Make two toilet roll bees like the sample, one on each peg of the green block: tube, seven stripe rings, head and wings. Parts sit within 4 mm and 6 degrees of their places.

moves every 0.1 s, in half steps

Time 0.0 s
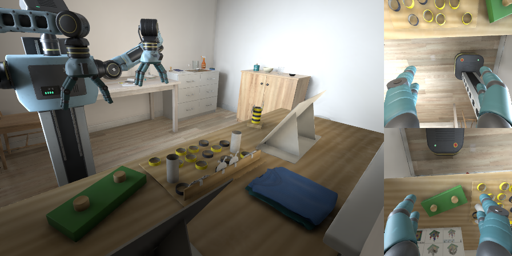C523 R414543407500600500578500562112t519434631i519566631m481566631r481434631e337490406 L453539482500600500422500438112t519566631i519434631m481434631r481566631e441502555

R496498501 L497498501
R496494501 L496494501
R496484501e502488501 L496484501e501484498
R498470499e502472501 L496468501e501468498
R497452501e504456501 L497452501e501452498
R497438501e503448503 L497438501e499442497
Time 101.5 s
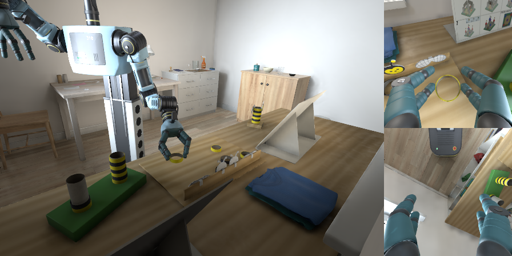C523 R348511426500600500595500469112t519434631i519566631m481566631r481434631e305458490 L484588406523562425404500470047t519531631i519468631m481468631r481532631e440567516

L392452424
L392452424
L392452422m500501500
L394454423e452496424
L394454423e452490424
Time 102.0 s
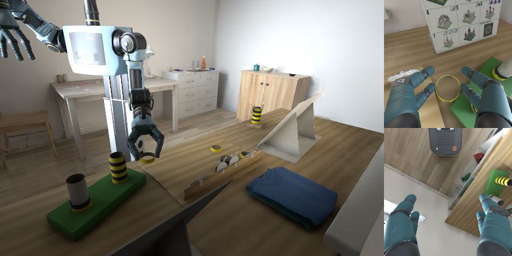C523 R348511426500600500595500469112t519434631i519566631m481566631r481434631e305458490 L464580390523562425404500470047t519531631i519468631m481468631r481532631e428568500

L394454425e452484424
L392452424e451480422
L392452424
L392452424
L394456425m500501501
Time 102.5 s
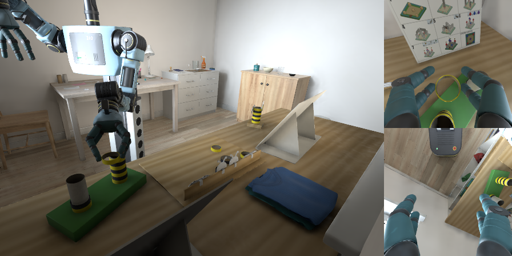C523 R348511426500600500595500469112t519434631i519566631m481566631r481434631e305458490 L441571373523562425404500470047t519531631i519468631m481468631r481532631e418564484

L397476428r500498500
L407500435
L432528456
L463544478
L487538494m500502500r500499500
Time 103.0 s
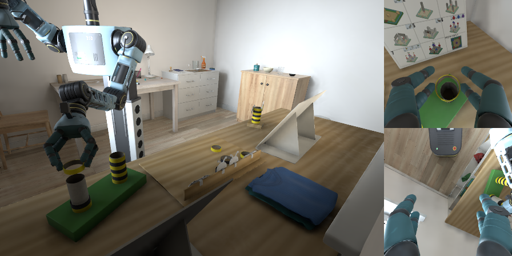C523 R347511426500600500595500469112t519434631i519566631m481566631r481434631e305458490 L422570359524562425404500470047t519531631i519468631m481468632r481531631e410558474

L497522501
hold
Lm500502499
hold
hold
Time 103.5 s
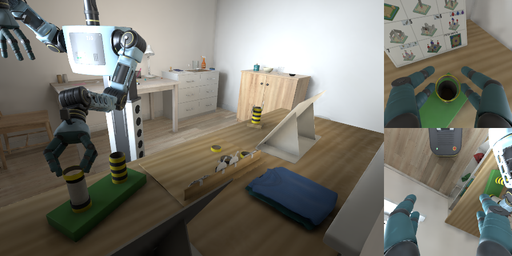C523 R348511426500600500595500469112t519434631i519566631m481566631r481434631e305458490 L422573359523562425404500471047t519531631i519468631m481469631r481532631e410558475

Lr500499500
L501504504m500501500
L501514504
L501526504
L499534502
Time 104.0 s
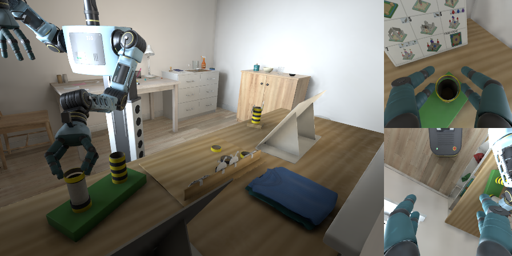C523 R348511426500600500595500469112t519434631i519566631m481566631r481434631e305458490 L422576359523562425404500471047t519531631i519468631m481468631r481532631e411559476

L499550502e513506504
L501570503
L501584504
L499580504
L499558504t500504500i500496500m500496500r500504500
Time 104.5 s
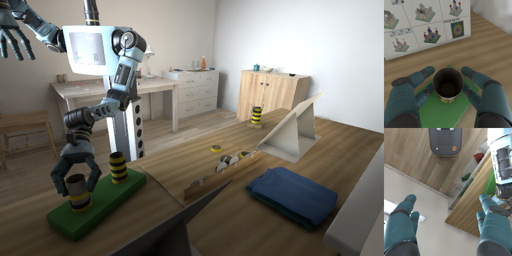C523 R348511426500600500595500469112t519434631i519566631m481566631r481434631e305458490 L422591359523562425404500471047t519532631i519468631m481468631r481532631e413560477

hold
Lm500496500r500504500
hold
Lr500501500
L499498502
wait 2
L496474513t500502500i500498500m500498500r500502500
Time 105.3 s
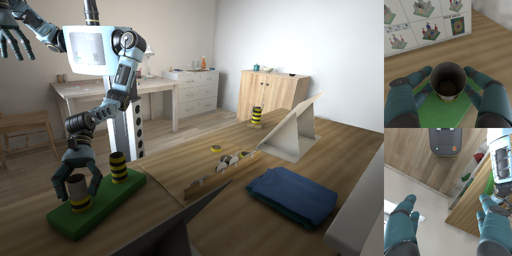C523 R348511426500600500595500469112t519434631i519566631m481566631r481434631e305458490 L422594359523562425404500471054t519535631i519464631m481464631r481536631e413560477

L494448527
L495416549
L503398564
L520396577e496514545
L543406585e525520546
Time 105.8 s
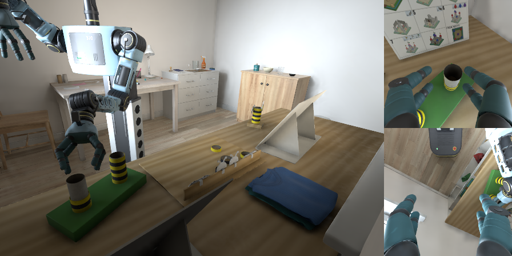C523 R348511426500600500595500469112t519434631i519566631m481566631r481434631e305458490 L423576370523562425404500471058t519537631i519463631m481463631r481537631e410563485

L569432589e553526550
L590458589e564526556
L604486583e563522560
L612506577e560516563
L618520571e559512565
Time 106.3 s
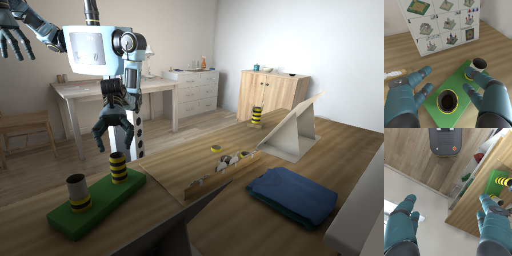C523 R348511426500600500595500469112t519434631i519566631m481566631r481434631e305458490 L440570386523562425404500471058t519537631i519463631m481463631r481537631e422568497

L619528569e561506565
L619532567
L619534567
L619534567
L618534566
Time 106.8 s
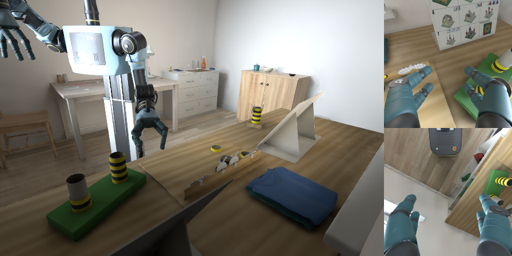C523 R348511426500600500595500469112t519434631i519566631m481566631r481434631e305458490 L468578401522562424404499471058t519537631i519463631m481463631r481537631e435568512

L618534566
L618534566e560478556
L618532566
L618532566
L618534566
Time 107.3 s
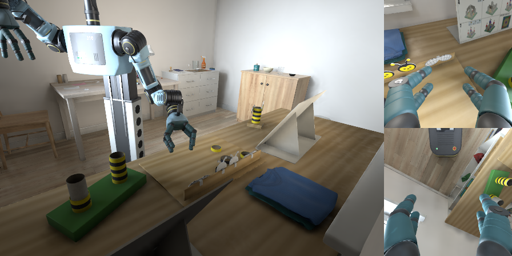C523 R348511426500600500595500469112t519434631i519566631m481566631r481434631e305458490 L490585414522562425404500471058t519537631i519463631m481463631r481537631e447563524

L618534566
L618534566
L618534566
L618532566
L618532566
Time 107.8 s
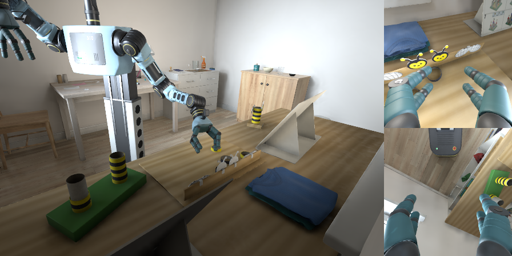C523 R348511426500600500595500469112t519434631i519566631m481566631r481434631e304458490 L516592427522562425404500471058t519537631i519463631m481463631r481537631e458556531

L616532566
L611534562
L587536550
L559536533
L528526517
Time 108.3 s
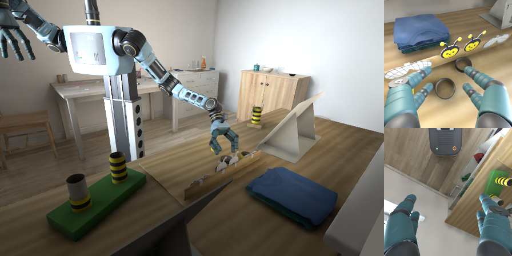C523 R348511426500600500595500469112t519434631i519566631m481566631r481434631e304458490 L537600439522562424404499471058t519537631i519463631m481463631r481537631e466552529

L510512507
hold
hold
L498514499t500499500i500501500m500501500r500499500
L499526496t500496500i500507500m500507500r500493500
L500536494t500499500i500501500m500501500r500499500
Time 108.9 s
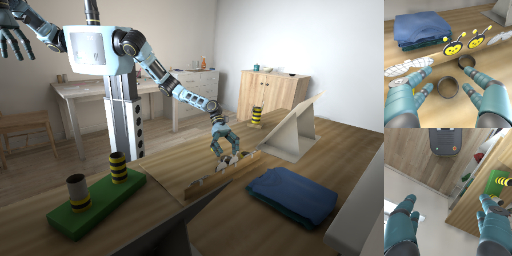C523 R348511426500600500595500469112t519434631i519566631m481566631r481434631e304458490 L538604439523562425404500471055t519536631i519464631m481464631r481536631e467553527

L500534494
L499524497m500498500r500502500
hold
hold
L499498502t500496500i500504500m500504500r500496500
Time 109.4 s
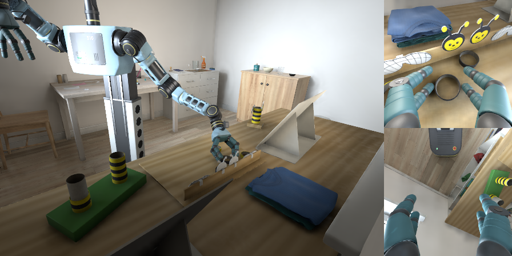C523 R348511426500600500595500469112t519434631i519566631m481566631r481434631e304458490 L538609438523562425404500471055t519536631i519464631m481464631r481536631e466554524

Li500506500m500506500r500494500
Lt500493500i500511499m500511499r500489499
Lt500491498i500515497m500515497r500485497
L497494501t500501500i500499500m500501500r500500499
L492472498t500503501i500494501m500499500r500501500
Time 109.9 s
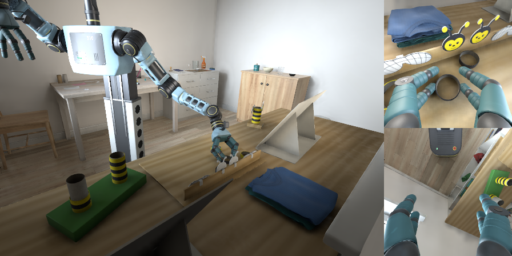C523 R348511426500600500595500469112t519434631i519566631m481566631r481434631e304458490 L538609438523562425404500471035t519527630i519476630m481469631r481531631e467554524

L484448491
L456434474
L426436454
L400446437
L391456428
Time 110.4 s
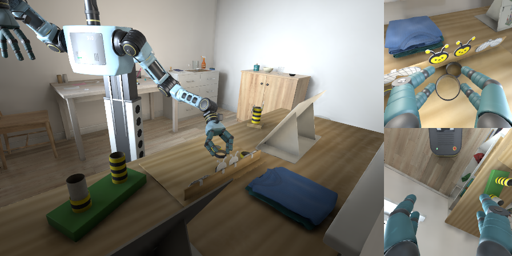C523 R348510426500600500595500469112t519434631i519566631m481566631r481434631e304458490 L528598431523562425404500470046t519531631i519469631m481468631r481533631e464554529

L387462427
L385466426r500499500
L385466426m500501500
L385466426
L387466427
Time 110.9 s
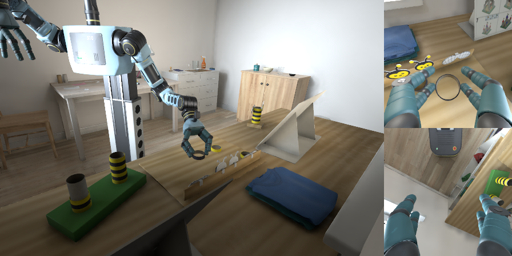C523 R348511426500600500595500469112t519434631i519566631m481566631r481434631e305458490 L504591415523562425405500470047t519531631i519468631m481468631r481532631e455560524

L387466427r500498500
L387466427e455526442
L385464424e455522438
L385464426e454520433
L385466426e449516429
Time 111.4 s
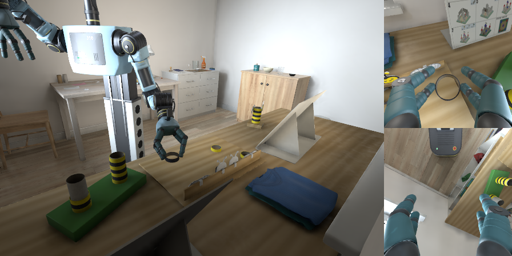C523 R348511426500600500595500469112t519434631i519566631m481566631r481434631e305458490 L481584399523562425404500470047t519531631i519468631m481468631r481532631e445566511

L385466426m500502500e447512427
L385466426e446506424
L385466426e444500424
L386466429e444494424
L387464427e443490421
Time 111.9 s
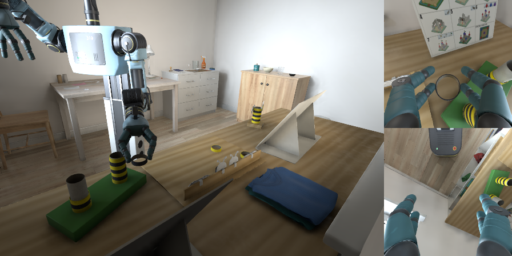C523 R348511426500600500595500469112t519434631i519566631m481566631r481434631e305458490 L459578384523562425404500470047t519531631i519468631m481468631r481532631e433567496

L387466427e442484423
L385464426e443478421
L384466428e442470423
L386468429e444466426
L391476432e448462431
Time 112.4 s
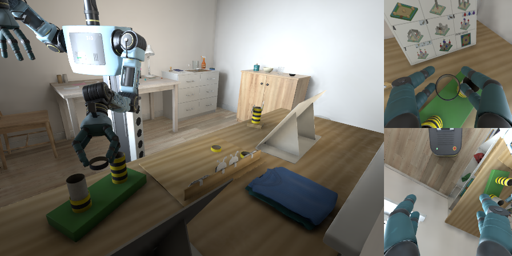C523 R348511426500600500595500469112t519434631i519566631m481566631r481434631e305458490 L433571366523562425405500470047t519531631i519468631m481468631r481532631e421563480

L419502450r500498499
L450526472
L480530492
L494518500r500499500
hold
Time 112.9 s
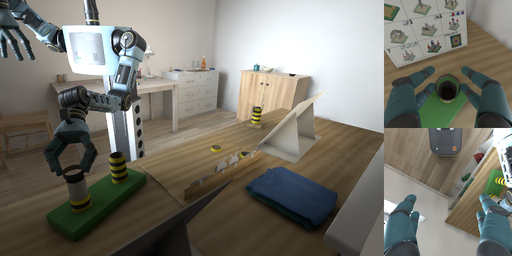C523 R348511426500600500595500469112t519434631i519566631m481566631r481434631e304457490 L422573359523562425404500471047t519531631i519468631m481468631r481531631e416559474

hold
hold
L499506504
L500514506
L500524506
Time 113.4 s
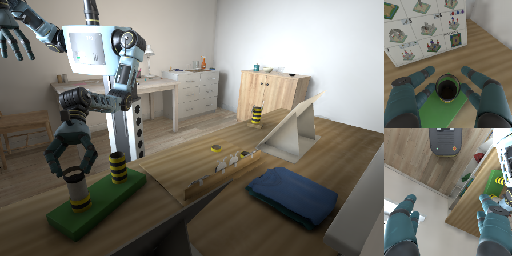C523 R348511426500600500595500469112t519434631i519566631m481566631r481434631e304458490 L422575359523562425404500471047t519531631i519468631m481468631r481532631e416560475

L500530506
L499548504
L499564504
L499570502
L499562502t500504500i500496500m500498500r500503501
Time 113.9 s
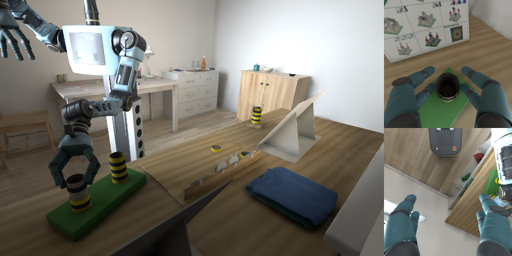C523 R348511426500600500595500469112t519434631i519566631m481566631r481434631e304457490 L422584359523562425404500471047t519531631i519468631m481468631r481532631e417561477

L499538504m500497500
L499518504m500496499r500504500
Lm500497500r500502500
hold
hold
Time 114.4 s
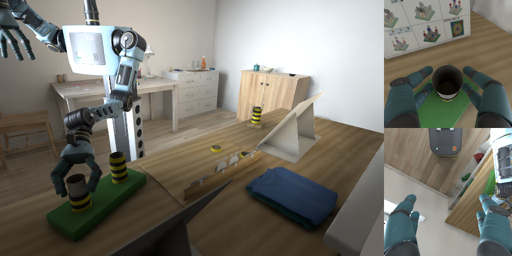C523 R348511426500600500595500469112t519434631i519566631m481566631r481434631e305457490 L422591360523562425404500471054t519535631i519465631m481464631r481535631e417561477

L496472513t500502500i500498500m500498500r500502500
L494444527e498506514
L488410544t500502500i500498500e493508523
L488390557e490508524
L502384568e492510527
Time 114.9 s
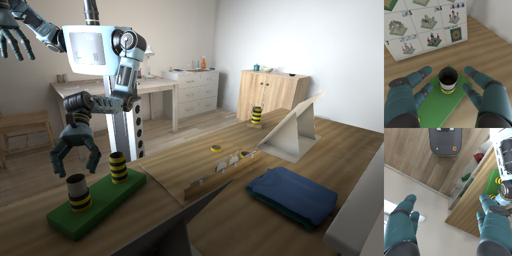C523 R348511426500600500595500469112t519434631i519566631m481566631r481434631e305457490 L420576367523562425404500471058t519537631i519463631m481463631r481537631e416562481

L527398574
L564442568
L599488560
L620526550
L629544544
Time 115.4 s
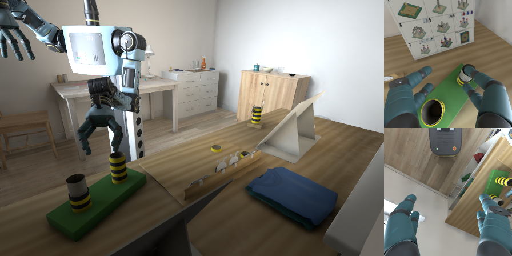C523 R348511426500600500595500469112t519434631i519566631m481566631r481434631e305458490 L433568379522562425404499471058t519537631i519463631m481463631r481537631e421566490

L628544546e570512551
L628536553e571508554
L625520562e571504556
L625510570e566500558
L621504576e561496561
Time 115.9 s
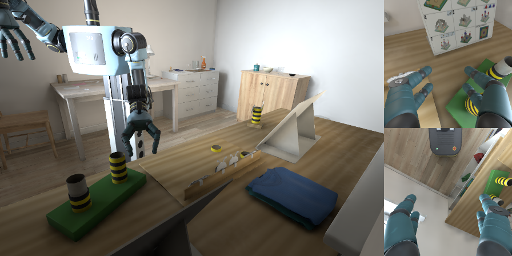C523 R348511426500600500595500469112t519434631i519566631m481566631r481434631e305458490 L463576391522562425404500471058t519537631i519463631m481463631r481537631e435568502

L618506579e557490564
L615514582e552486569
L612520583e549482572
L609528588e542478574
L605532592e537474577
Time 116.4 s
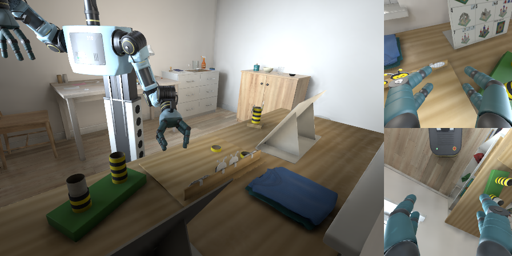C523 R348511426500600500595500469112t519434631i519566631m481566631r481434631e305458490 L487580409522562425404499471058t519537631i519463631m481463631r481537631e446565517

L599536598e530470579
L594536603
L588536607
L582536612
L579536615
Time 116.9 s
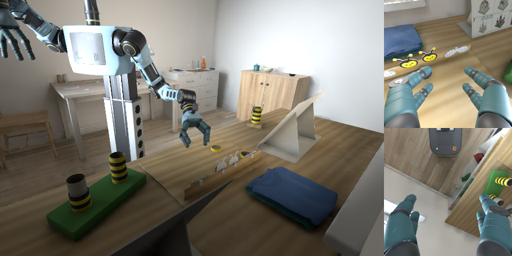C523 R348511426500600500595500469112t519434631i519566631m481566631r481434631e305458490 L505587428522562425404500471058t519537631i519463631m481463631r481537631e452558534

L579536617
L577534616
L577534616
L577536616
L572536611
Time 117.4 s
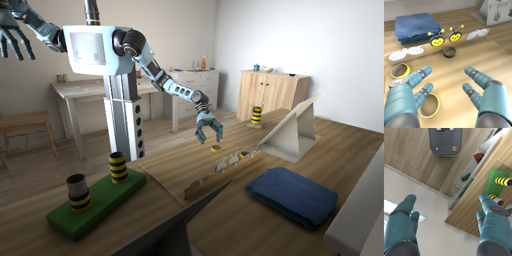C523 R348511426500600500595500469112t519434631i519566631m481566631r481434631e305458490 L521595452523562425404500471058t519537631i519463631m481463631r481537631e453550546

L557538587
L538538558
L518528531
hold
hold
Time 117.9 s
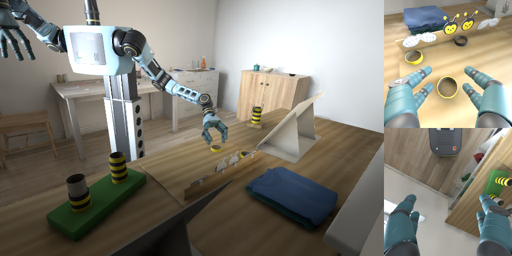C523 R348511426500600500595500469112t519434631i519566631m481566631r481434631e305458490 L529602464523562425404500471058t519537631i519463631m481463631r481537631e454549546

L499500502
hold
hold
L501512498t500498500i500504500m500504500r500496500
L502526494t500494499i500509499m500509499r500491499
L502536492t500498500i500503500m500503500r500497500
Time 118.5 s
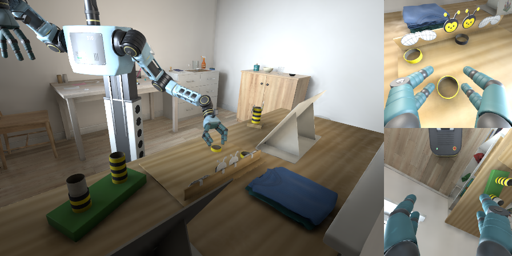C523 R348511426500600500595500469112t519434631i519566631m481566631r481434631e305458490 L530604464523562425404500471053t519535631i519466631m481466631r481534631e454550545

L502536492t500501500i500498500m500498500r500502500
L501524496
hold
hold
Lt500496500i500503500m500504500r500497500
Li500506500m500506500r500494500
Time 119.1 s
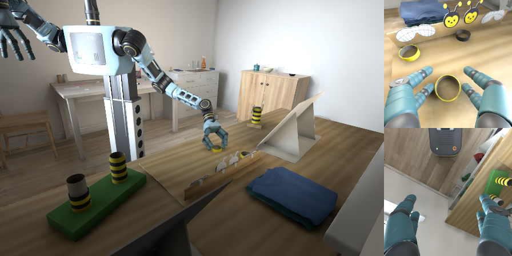C523 R348511426500600500595500469112t519434631i519566631m481566631r481434631e305458490 L530609463523562425404500471055t519536631i519465631m481464631r481535631e455552542

Li500503500m500503500r500497500
Lt500497499i500505499m500505499r500495499
L497494501t500499500i500500501m500501500r500499500
L495472496i500499500
L485448489
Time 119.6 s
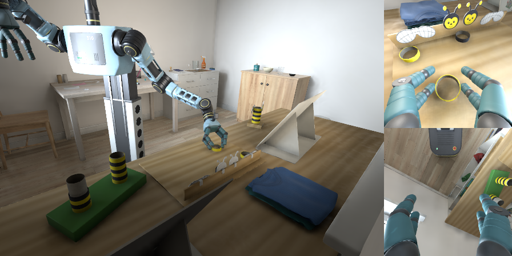C523 R348511426500600500595500469112t519434631i519566631m481566631r481434631e305458490 L530606462523562425404500471046t519531631i519469631m481468631r481532631e455552542

L460434467
L434434442
L414444421
L404454411r500499499
L401460408
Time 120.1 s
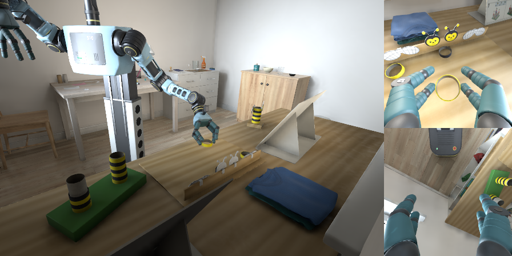C523 R348511426500600500595500469112t519434631i519566631m481566631r481434631e305458490 L515595448523562425404500470047t519531631i519468631m481468631r481532631e452550546

L399462408
L399464408
L399464408r500499500
L401464408
L401464408
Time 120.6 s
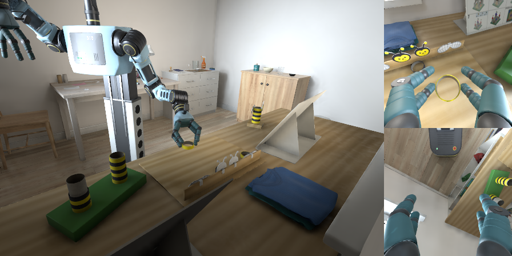C523 R348511426500600500595500469112t519434631i519566631m481566631r481434631e305458490 L494588428523562425404500470047t519531631i519468631m481468631r481532631e444559538

L401462408
L401462408
L401462408
L401462408m500502501r500499501
L401464408e461520410
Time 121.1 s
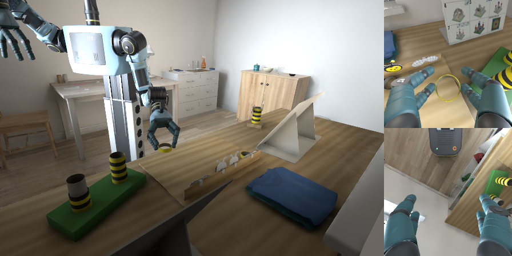C523 R348511426500600500595500469112t519434631i519566631m481566631r481434631e305458490 L476581410523562425404500470047t519531631i519468631m481468631r481532631e435566520

L401464408e462514408
L401464408r500498500e460508408
L398462409e456502407
L398462409m500501499e456496407
L398462409e456490407
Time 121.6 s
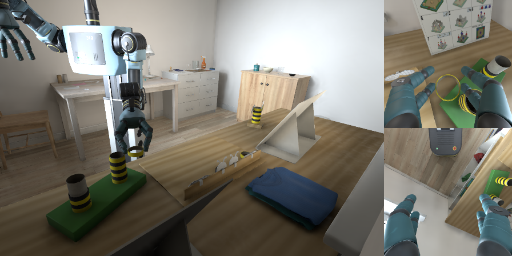C523 R348511426500600500595500469112t519434631i519566631m481566631r481434631e305458490 L453573388523562425404500470047t519531631i519468631m481468632r481532632e427568501

L398464409
L400464410
L400462410r500498499
L400466410
L404486413
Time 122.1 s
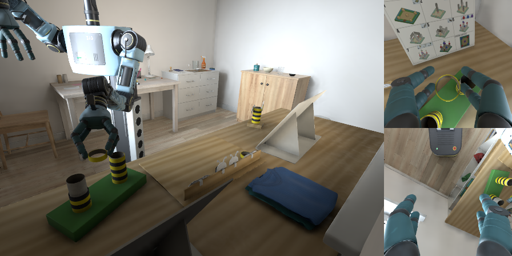C523 R348511426500600500595500469112t519434631i519566631m481566631r481434631e305458490 L434567370524562425405500470047t519531631i519468631m481468631r481531631e416563482

L411510422e472464437
L439536447
L467550473
L490542493r500499500
L497524501m500502499
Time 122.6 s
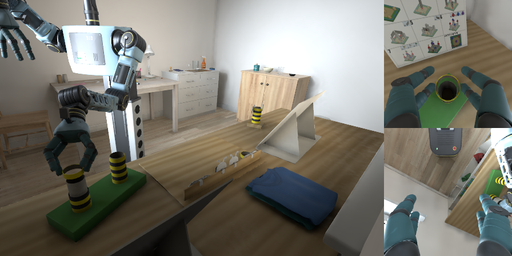C523 R348511426500600500595500469112t519434631i519566631m481566631r481434631e304458490 L422573359523562425404500470047t519531631i519468631m481468631r481531631e413559474

hold
hold
hold
L501506504
L500514506r500499500
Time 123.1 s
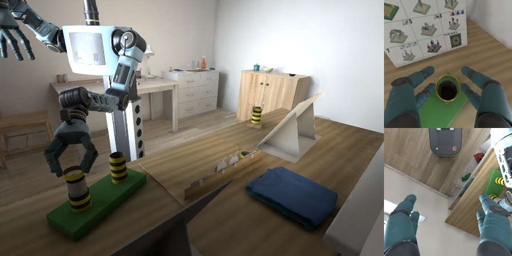C523 R348511426500600500595500469112t519434631i519566631m481566631r481434631e305458490 L422574359523562425404500471047t519531631i519468631m481468630r481532631e413559475

L500522506m500501500
L499526504
L499538502m500501501
L499548502
L499552502
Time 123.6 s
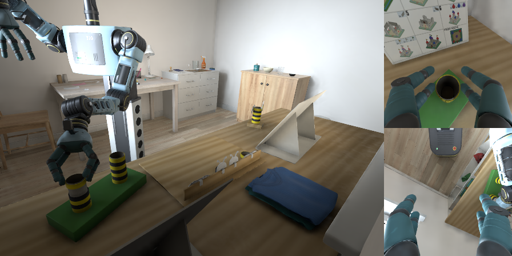C523 R348511426500600500595500469112t519434631i519566631m481566631r481434631e305458490 L422582359523562425404500471047t519531631i519468631m481468631r481532631e413560476

L499546504t500504500i500496500m500497500r500503500
L501530504r500504500
L501514504i500497500m500496500r500504500
hold
Lt500501500
hold
L499498502
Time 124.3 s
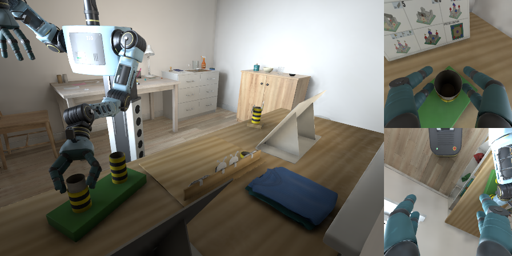C523 R348511426500600500595500469112t519434631i519566631m481566631r481434631e305458490 L422587359523562425404500471055t519536631i519465631m481464631r481536631e414560477

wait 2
L496474513t500502500i500498500m500498500r500502500
L495448528
L503418551498498499500e493510529
L519406567498496499500e497514537
L548420580497492497500e508520547
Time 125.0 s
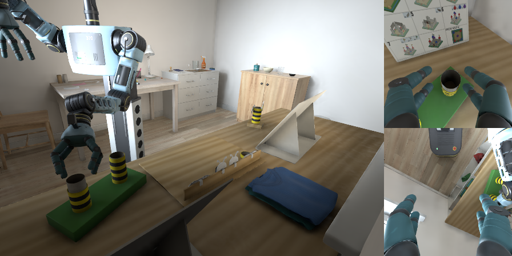C523 R348511426500600500595500469112t519434631i519566631m481566631r481434631e305458490 L423576366524561424405500470058t519537631i519463631m481463631r481537631e413562482

L579446581497490497500e519522552
L604484577495488496500e532524558
L617510568495486496500e542522559
L623528562493486496500
L624534560493486496500
